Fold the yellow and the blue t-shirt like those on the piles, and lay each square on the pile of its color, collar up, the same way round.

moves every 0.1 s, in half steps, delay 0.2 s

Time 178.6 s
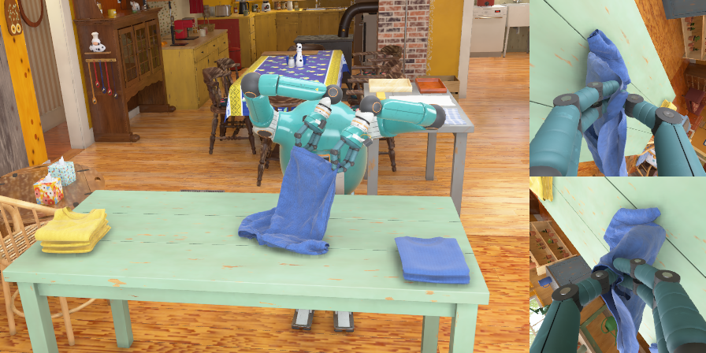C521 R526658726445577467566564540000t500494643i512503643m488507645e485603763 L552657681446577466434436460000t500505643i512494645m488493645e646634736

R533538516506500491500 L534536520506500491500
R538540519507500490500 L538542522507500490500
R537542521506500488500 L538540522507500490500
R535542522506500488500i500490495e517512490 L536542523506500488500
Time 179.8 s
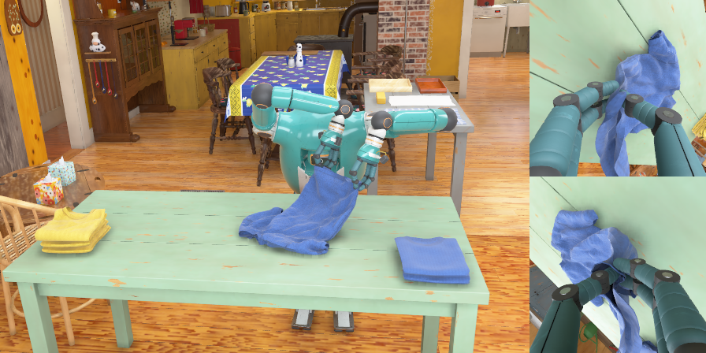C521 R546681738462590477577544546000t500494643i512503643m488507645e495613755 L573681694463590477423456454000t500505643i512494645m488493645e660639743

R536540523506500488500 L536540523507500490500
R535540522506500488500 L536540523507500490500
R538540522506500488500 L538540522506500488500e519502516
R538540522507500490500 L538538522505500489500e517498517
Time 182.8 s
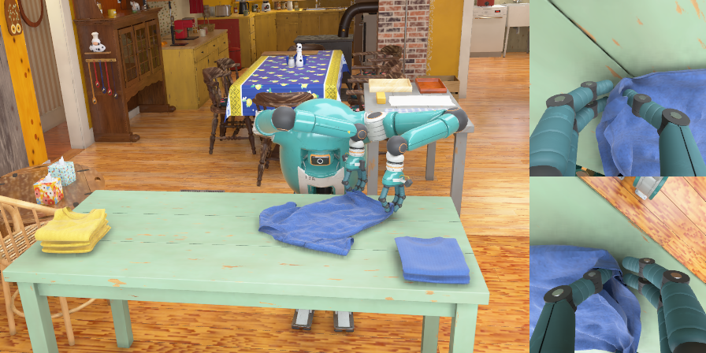C521 R579712758493600495585509551016t500483645i512516646m488516646e513633747 L606711714492600496415491449015t500517646i512485646m488485646e674644756

R504496502i500504500m500504500 L504496502t500503500i500497500m500497500
Rt500494500i500506500m500506500 L504498502t500507500i500493500m500493500
R504498502t500496500m500504500 L504498502t500503500i500497500m500496500
R504496502t500494500i500506500m500506500 L504496502t500507500i500493500m500492500
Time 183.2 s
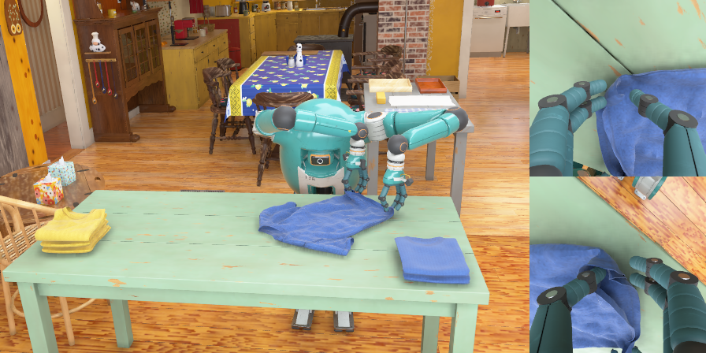C521 R580711759493600495585509551030t500476646i512523647m488523646e514632747 L607710714492600496415491449029t500524646i512478647m488478647e674643757

R504496502
R502498503 L503496500m500496500
R502498503t500498500m500502500 L504496502
Li500499500
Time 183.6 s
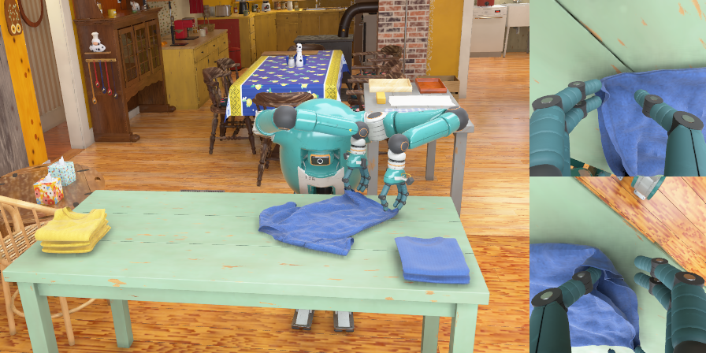C521 R581710759493600495585509551041t500470646i512529647m488529646e514632748 L608710715492600496415491449042t500530646i512472647m488471647e675643757

hold
hold
R499494498 L500496500
R499488498500498500500i500501500 L500490500502498499500i500499500m500499500
R499480498502498499500 L500482500502496499500
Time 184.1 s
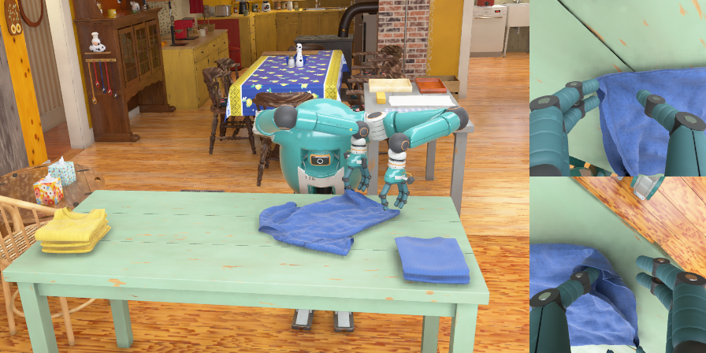C521 R581710760493600495585509551045t500468646i512530647m488530646e515632748 L608709715493600496415491449045t500532646i512470647m488470647e675643758

R499474498502498499500t500499500m500501500 L497478500502496499500t500501500
R498468497502498499500i500501500 L499472498502494499500
R495466493502498499500i500501500 L500468500500494497500i500499500m500499500
R493468490502496499500t500499500m500501500e485484503 L500472500502492496500
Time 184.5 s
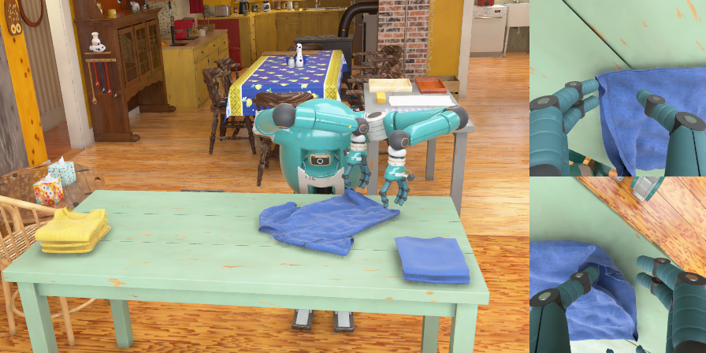C521 R581706759493600496585508553045t500468646i512531647m488531646e513630748 L608706715493600497416493447046t500532646i512469647m488469647e675642758

R492476489503494498500i500501500e484488502 L500480500503490498500
R492486486502486499500 L500488500502482499500
R491496484502478499500 L498496501502474499500
R487500482502474499500 L498500504502472499500
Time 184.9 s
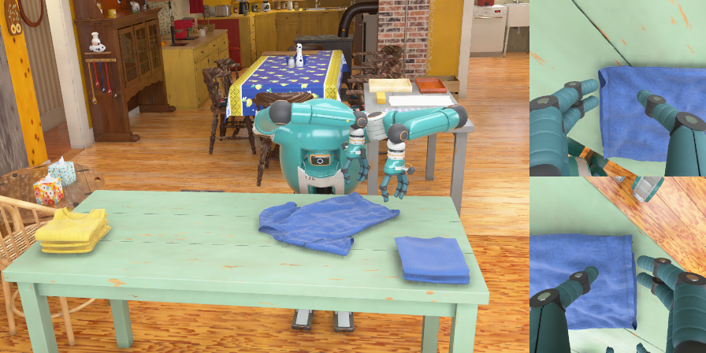C521 R580699757495600497583506555047t500467646i512531647m488531646e510627748 L608700715495600498419495441047t500533646i512469647m488468647e674641757

R482500478500472500500 L498502504500472500500
R482500474500474500500 L499500506500472500500
R480500472501474502500 L500500507502472499500
R478500469501472502500 L500500507502472499500e498492501
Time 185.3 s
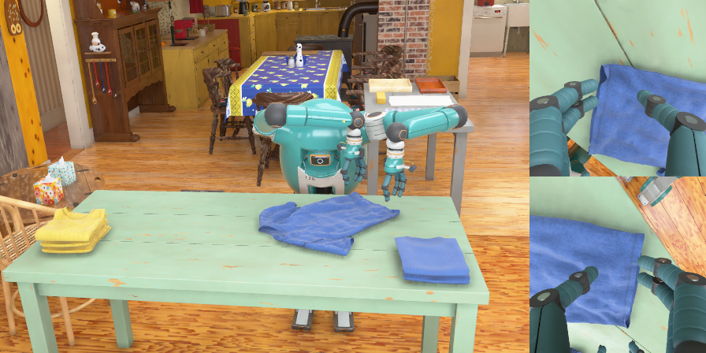C521 R577699753496600497571505570047t500467646i512532647m488532646e506630747 L608699716496600497433495426047t500533646i512468647m488468647e673641757

R476500466502474499500 L499500508502472499500
R473500465502474499500 L497500510500472500500
R471502462500474500500 L496500512500472500500
R468500459500474500500 L496500512502470499500
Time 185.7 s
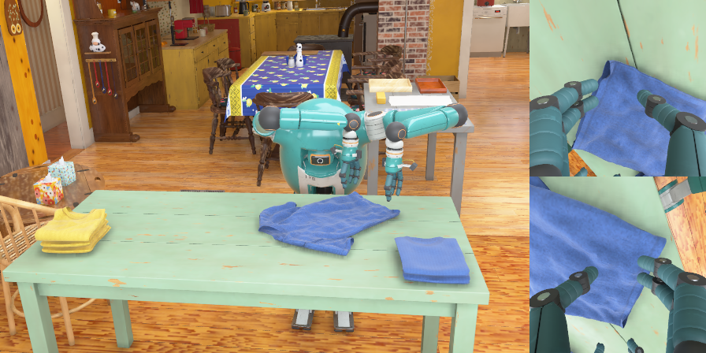C521 R572699746497600498555504583047t500467646i512532647m488532646e500632745 L608699717497600498451497413047t500533646i512468647m488468647e673639757

R466500455501474502500e470506499 L498500514502470499500
R464500452501472502500e473506500 L498500514502472499500
R463500451500472500500e466510500 L499500516500472500500
R460500447502474499500e466512500 L497500517500472500500
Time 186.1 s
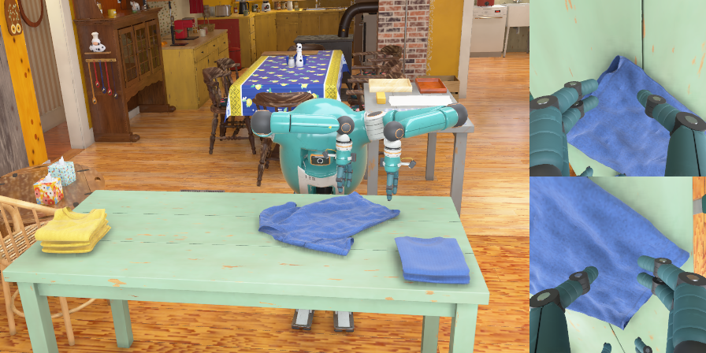C521 R565699737498600498537503593047t500467646i512532647m488532646e493635744 L607700720498600498471497404047t500533646i512468647m488468647e674639757

R459500446502474499500 L495500518502472499500
R457500442500472500500 L495500518502472499500
R454500439500472500500 L497500520502472499500
R452500436501474502500 L498500521502472499500
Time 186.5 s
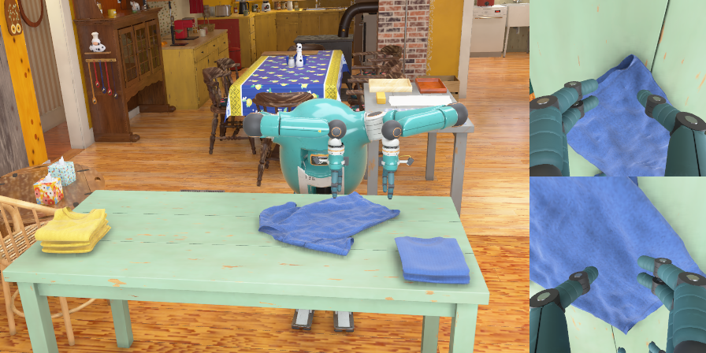C521 R557699725499600499517501598047t500467646i512532647m488532646e485638744 L606699724499600498493498400047t500533646i512468647m488468647e674639758

R451502434501474502500 L496500522500472500500
R449500431500472500500e484508502 L495500523500472500500
R445500429500472500500e485504503 L495500523502472499500
R444500427500474500500 L495500523502472499500
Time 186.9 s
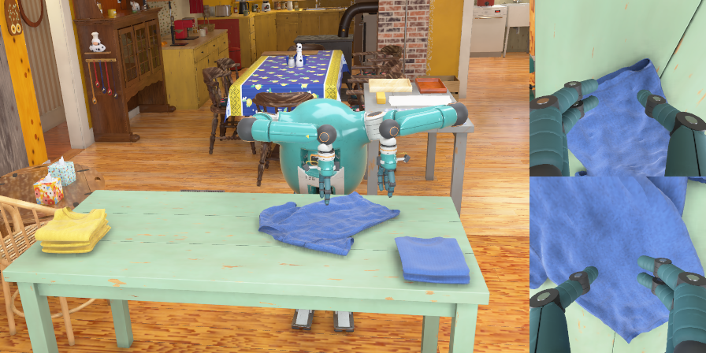C521 R546699711499600500497500600047t500467646i512532647m488532646e480641744 L606700729499600499515499401047t500533646i512468647m488468647e675639759

R446502428500474500500 L495500523503474500500
R451500434500476500500 L496500522501476502500
R457500442500480500500 L497500520500478500500
R463500451498484501500 L497500517502482499500
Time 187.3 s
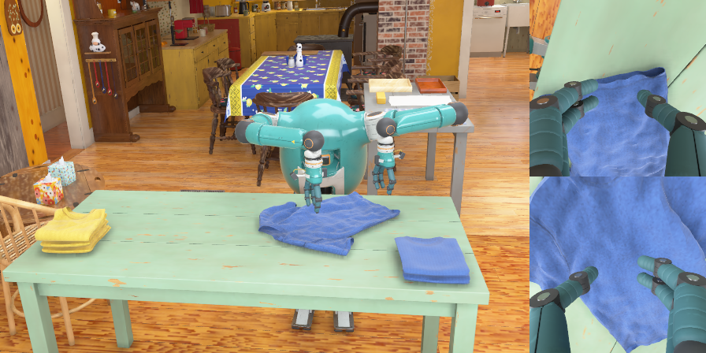C521 R534699695500600500476500597047t500467646i512532647m488532646e479644744 L604700734500600500536500407047t500533646i512468647m488468647e675638759

R468502459498486501500 L498500514502486499500
R475502468500490500500 L497500510500490500500
R484500477500492500500 L497500507500494500500
R492500489 L501500504500496500500
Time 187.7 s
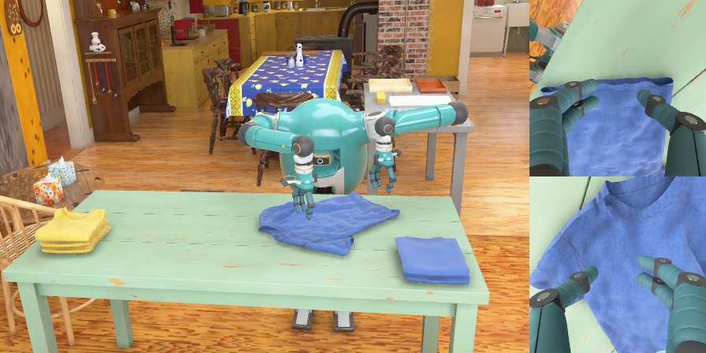C521 R526700683500600500464500593047t500467646i512532647m488532646e482646743 L604700738500600500549500413047t500533646i512468647m488468647e675638760

L501500502
hold
hold
B503498500
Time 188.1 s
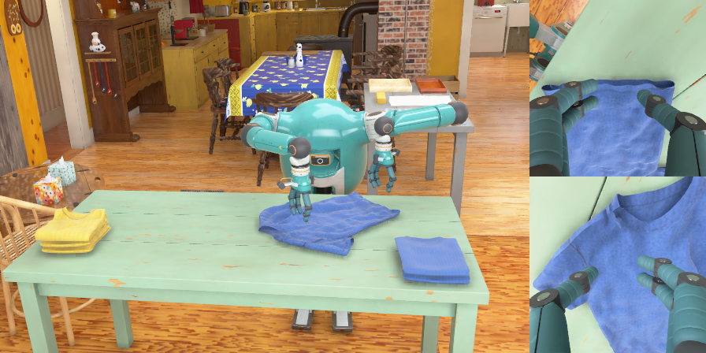C521 R524700680500600500460500592047t500467646i512532647m488532646e483647743 L604700739500600500552500414047t500533646i512468647m488468647e675638760

B513492499
B524485497
B527483497
B519488498
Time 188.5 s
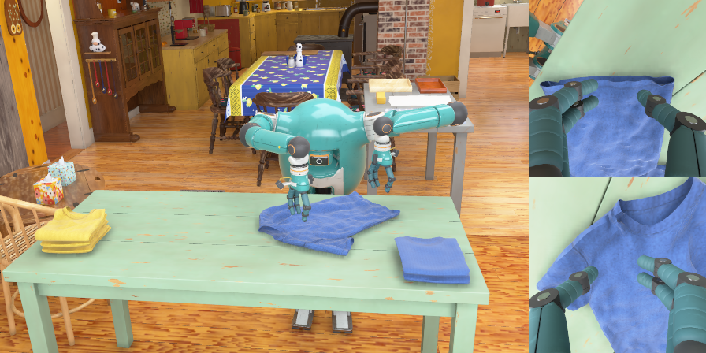C521 R521699678500600500461500592047t500467646i512532647m488532646e481646741 L601699736500600500551500414047t500533646i512468647m488468647e673638758

hold
hold
hold
hold
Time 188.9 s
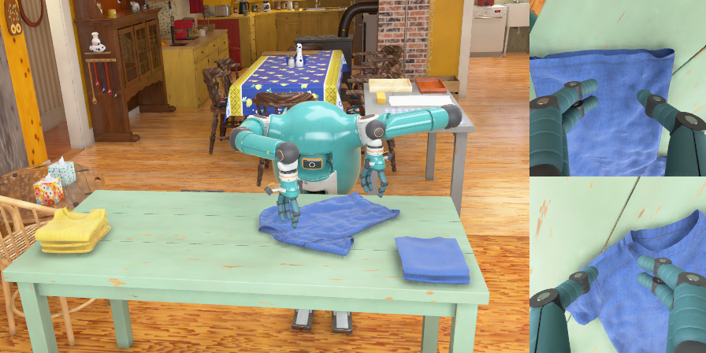C521 R514700671500600500461500592047t500467646i512532647m488532646e474647734 L594700729500600500551500414047t500533646i512468647m488468647e666638750

hold
hold
hold
R507508500500498500500 L506508498500498500500
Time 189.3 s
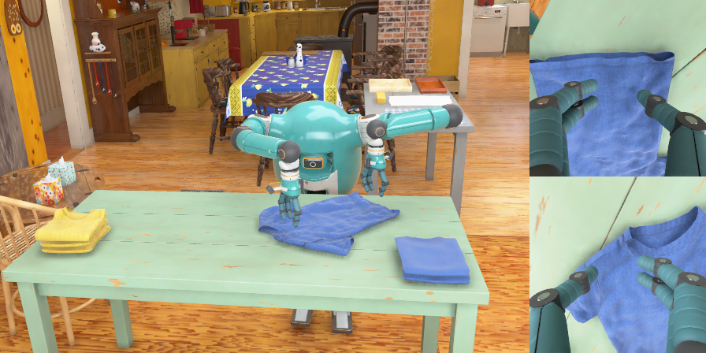C521 R515700671500600500461500592047t500467646i512532647m488532646e475647734 L595700729500600500551500414047t500533646i512468647m488468647e667638750

R513518498500496500500t500499500i500501500m500501500 L509518496500496500500t500501500i500499500m500499500
R516528498500496500500 L513526494500496500500
R518534497500494500500 L513530494500494500500
R512536496500494500500 L509532496500494500500i500499500m500499500
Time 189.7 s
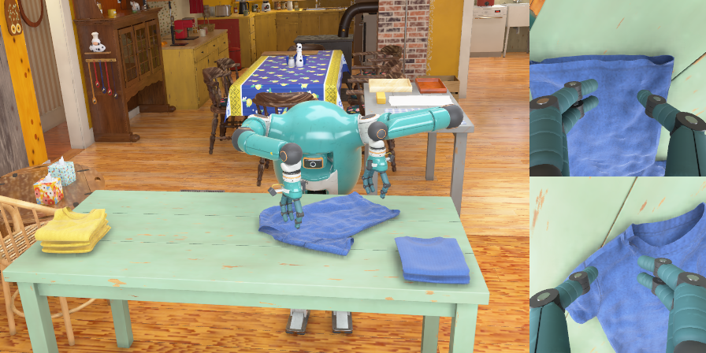C521 R517702671500600500460500591048t500467646i512532647m488532646e476648734 L596702729500600500553500415048t500533646i512468647m488468647e667639751

R506536498500496500500 L506534498500496500500t500501500
R503538500 L503534498501498502500
R500538500501498502500 L500534500
R500532500 L501530502
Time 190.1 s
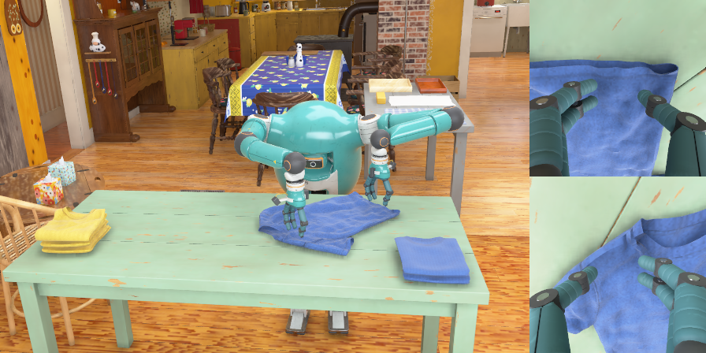C521 R519710671500600500456500590049t500466646i512532647m488532646e478652733 L598710728500600500556500417049t500534646i512467647m488467647e668641752

R500524500 L500522500
R500512500 L500510500
hold
R500500500 L500500500
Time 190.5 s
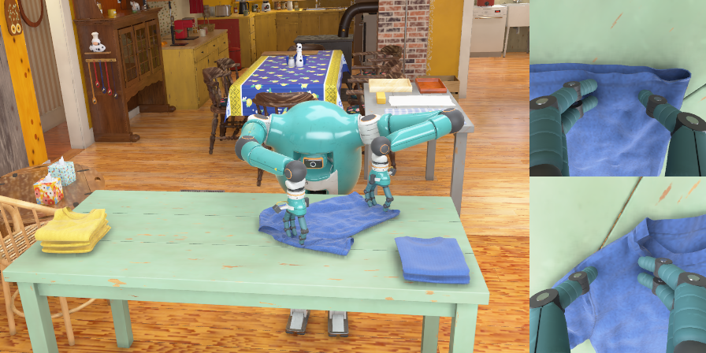C521 R519717671499600501456499590049t500466646i512532647m488532646e478656733 L598715728499600501556501417050t500534646i512467647m488467647e668643751

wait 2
R500502500 L500502500
R500506500 L500506500
R500508500 L500506500
R500508500 L500506500
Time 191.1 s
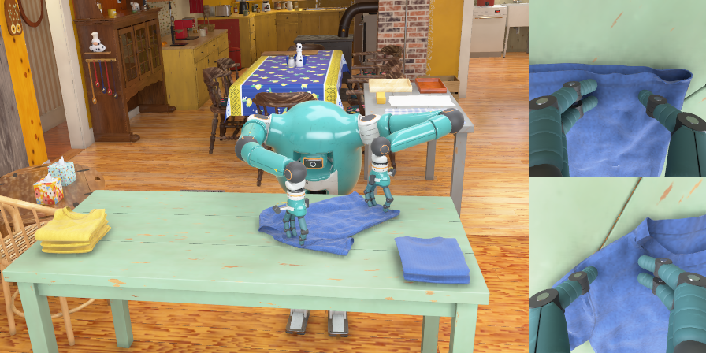C521 R519717671499600501456499590049t500466646i512532647m488532646e478656733 L598716728499600501556501417050t500534646i512467647m488467647e668643751

R500506500 L500506500
R500508500i500501500m500501500 L500508500
hold
Rt500499500m500501501 L500506500
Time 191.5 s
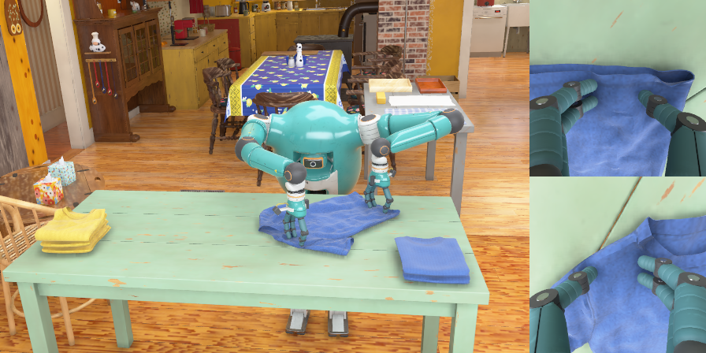C521 R519718671499600501456499590049t500466645i512532646m488532646e478657733 L598716728499600500556501417049t500534646i512467647m488467647e668643750

hold
R500508500t500501500
Rt500507499i500496500m500496500 Lt500494499i500504499m500504499
Rt500513498i500491499m500492499 Lt500488497i500509498m500509498
Rt500517496i500487498m500488498 Lt500484496i500512498m500512498
Rt500514496i500488498m500488498 L500504500t500484496i500513498m500513498
R500506497500500500500t500507498
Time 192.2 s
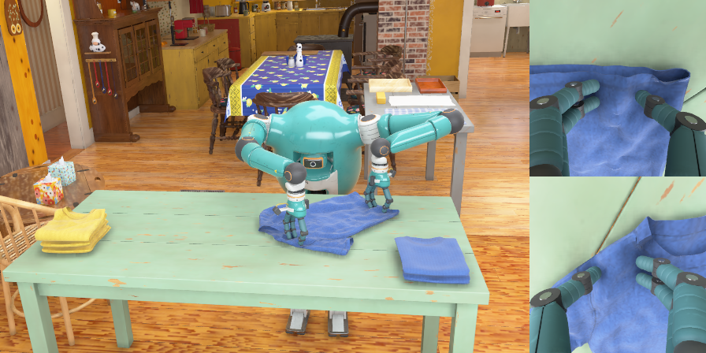C521 R519718671499600501456499590037t500474644i512528646m488529646e478657733 L598717728499600500556501417038t500527644i512472645m488472645e668643750

Rt500501501i500496501m500496501 L502504499t500496500i500505500m500505500
Rt500498502i500499501m500499501 L502504499t500501502m500502501
R500506500t500497503i500501502m500501502 L500506500t500503503i500500502m500500502
Lt500503502i500499501
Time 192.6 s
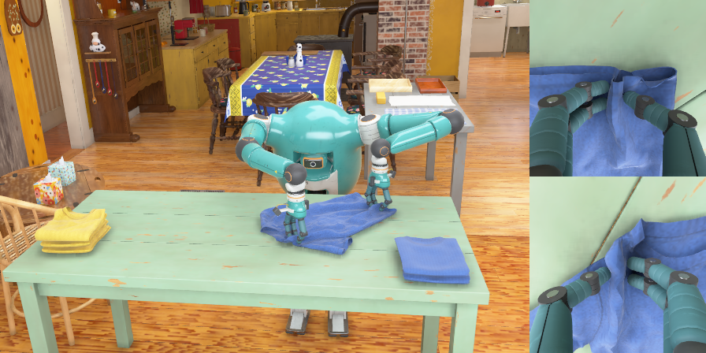C521 R519718671499600501456498590019t500483642i512519645m488519644e479657733 L598717728499600501556501417016t500516642i512482644m488482644e668644750

Rt500498501 Lt500503502i500498502m500499502
Rm500501501
Rt500498501i500501501 L503506498m500498501
Rt500497501i500503501m500503501 Lt500504501i500496501m500496501
Rt500494501i500506501m500506501 L502506499t500507501i500493501m500493501
Rt500492501i500508501m500508501 Lt500509501i500491501m500492501
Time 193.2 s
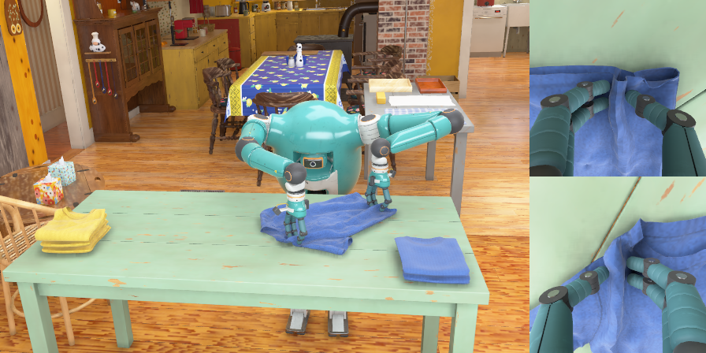C521 R519718671499600501456499590021t500481644i512518645m488519645e478657733 L598717728499600501556501417019t500518644i512483645m488482645e668643750

Rt500492501i500508501 Lt500509501i500491501m500492501
Rt500492501i500508501m500508501 L500506500t500508502i500492502m500492502
Ri500507501m500507502 Lt500507502i500493502m500493502
Rt500495501i500507501 Lt500506502i500493502m500493502
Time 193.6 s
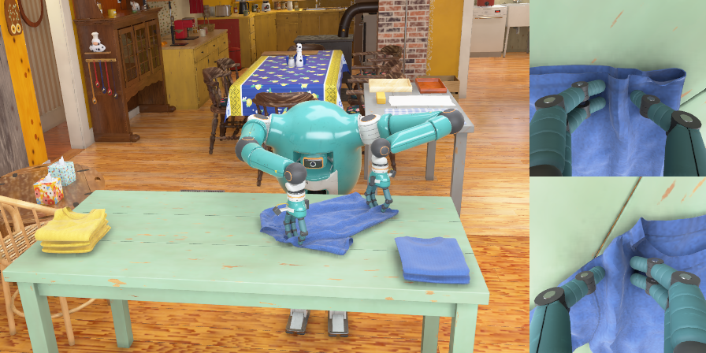C521 R519718671499600501456499590031t500475645i512523646m488523645e478657733 L598717728499600501556501417031t500525644i512477646m488477645e668643750

R500508500i500504501m500504501 Lt500502501i500497501m500497501
Rt500507499i500495500m500496500 Lt500495499i500503500m500503500
Rt500517495i500487497m500489497 L500506500t500490497i500508498m500507498
Rt500525491i500481495m500483495 Lt500486495i500511497m500511497
Rt500521492i500483495m500484495 Lt500486495i500512497m500512497
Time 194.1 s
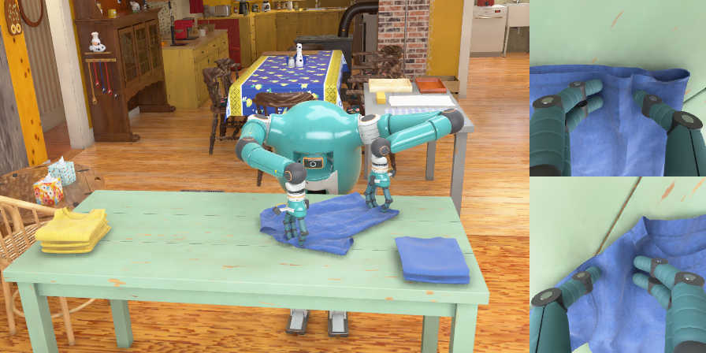C521 R519718671499600501456499590038t500472645i512527646m488526646e478657733 L598717728499600501556501417036t500527645i512474646m488474646e668643750

Rt500510497i500490498m500490498 Lt500489497i500510498m500510498
Rt500500502i500497501m500497501 L502504499t500495500i500505500m500505500
R499504498t500497503i500500502m500500502 Lt500500502i500501501m500501501
R499506498t500496503i500501502m500501502 L500504500t500503503i500499502m500499502
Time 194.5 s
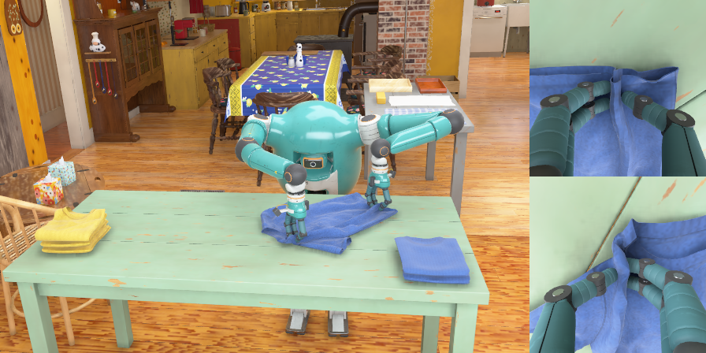C521 R519719671499600501456498590003t500492639i512512642m488512642e478657733 L598717728499600501556501417009t500512640i512486643m488486643e668644750

R502508499t500496503i500502502m500502502 L500506500t500504503i500498502m500498502
Rt500496502m500503502
Rt500496502i500503502 Lt500504502i500497502m500497502
Rm500503502
R500508500t500495502i500504502m500504502 Lt500505502i500496502m500496502
Rt500493502i500506502m500506502 Lt500507502i500493502m500493502
Rt500491502i500508502m500508502 L502506499t500509502i500492502m500492502
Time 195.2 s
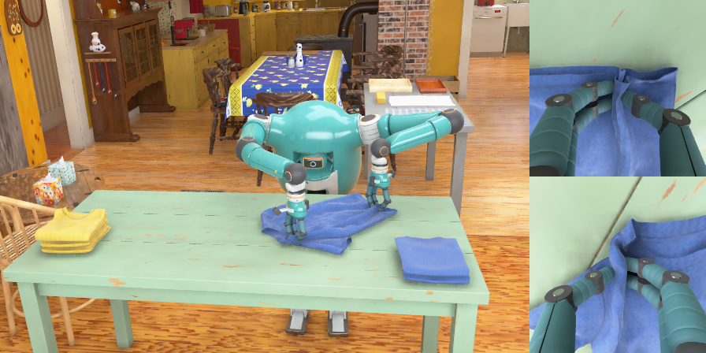C521 R519718671499600501456499590008t500487643i512512645m488512645e478657733 L598717728499600501556501417007t500512643i512488644m488488644e668644750

Ri500509502m500508502 Lt500509502i500491502m500491502
Rt500492502i500509502m500508502 Lt500509502i500492502m500492502
R499508498t500495502i500506502m500505502 Lt500504502i500496502m500496502
Ri500503501 L500506500t500497500i500501501m500501501
Rt500504499i500496499m500497499 Lt500491498i500506499m500506499
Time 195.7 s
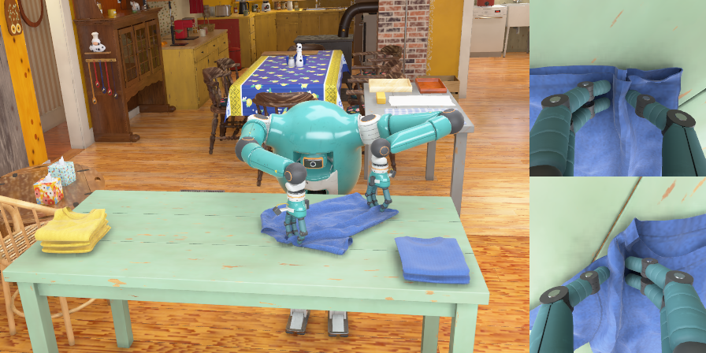C521 R519718671499600501456499590019t500481644i512517646m488517645e478657733 L598717728499600500556501417018t500519644i512483645m488483645e668644750

Rt500510497i500492498m500493498 Lt500486495i500510497m500510497
R498508501t500516494i500487496m500488496 Lt500486495i500511497m500511497
Rt500518492i500485495m500486495
R500506500t500513494m500489496 Lt500497500i500503500m500503500
